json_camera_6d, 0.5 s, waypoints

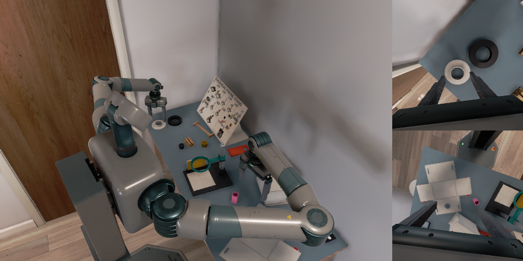R 238 239 1300, 2 75 66, -55 -54 63, 128. L -248 -74 2000, 1 76 65, 98 12 -16, 76. Base. Camera 1317, -2 -75 -66
{"right": {"position": [0.238, 0.239, 1.300], "rotation": [-0.832, 0.378, -0.407, -0.555, -0.543, 0.631], "gripper": 0.128}, "left": {"position": [-0.248, -0.074, 2.000], "rotation": [0.197, -0.643, 0.740, 0.980, 0.119, -0.159], "gripper": 0.076}, "base": [0.000, 0.000, 0.000]}

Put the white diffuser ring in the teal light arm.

{"right": {"position": [0.239, 0.239, 1.300], "rotation": [-0.832, 0.378, -0.407, -0.555, -0.543, 0.630], "gripper": 0.128}, "left": {"position": [-0.247, -0.050, 2.024], "rotation": [0.192, -0.654, 0.732, 0.981, 0.113, -0.156], "gripper": 0.076}, "base": [0.000, 0.000, 0.000]}
